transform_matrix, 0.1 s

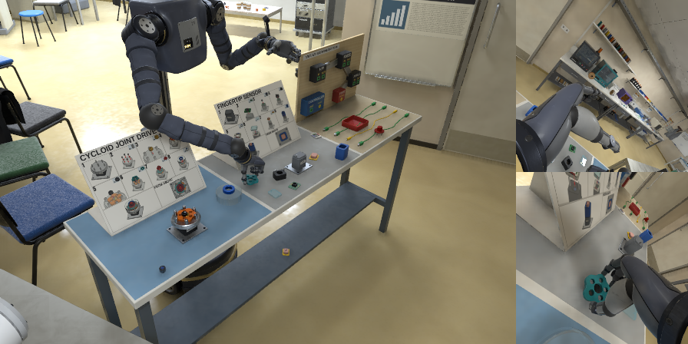R 479 -135 32, 0 1 -100, 19 98 1, 39, tips 15 10 124, 15 84 125, 7 43 68, -10 41 60, -21 40 55. L 461 167 465, 35 -93 -7, -94 -35 -6, 96, tips 15 12 123, 21 -106 124, 4 -106 125, -13 -107 122, -28 -104 102. Base. Camera 1140 -1313 963, -39 73 -56, 88 48 1
right matrix: -0.982 0.188 0.001 0.479 0.188 0.982 0.005 -0.135 0.000 0.006 -1.000 0.032; gripper: 0.039; thumb: 0.015 0.010 0.124; index: 0.015 0.084 0.125; middle: 0.007 0.043 0.068; ring: -0.010 0.041 0.060; little: -0.021 0.040 0.055
left matrix: -0.030 -0.935 0.353 0.461 -0.085 -0.349 -0.933 0.167 0.996 -0.058 -0.069 0.465; gripper: 0.096; thumb: 0.015 0.012 0.123; index: 0.021 -0.106 0.124; middle: 0.004 -0.106 0.125; ring: -0.013 -0.107 0.122; little: -0.028 -0.104 0.102
base: 0.000 0.000 0.000

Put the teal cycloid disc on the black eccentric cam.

right matrix: -0.949 0.315 -0.010 0.479 0.315 0.949 0.010 -0.158 0.012 0.006 -1.000 0.060; gripper: 0.024; thumb: 0.015 0.015 0.124; index: 0.016 0.079 0.125; middle: 0.007 0.043 0.067
left matrix: -0.031 -0.935 0.353 0.460 -0.086 -0.349 -0.933 0.166 0.996 -0.059 -0.069 0.465
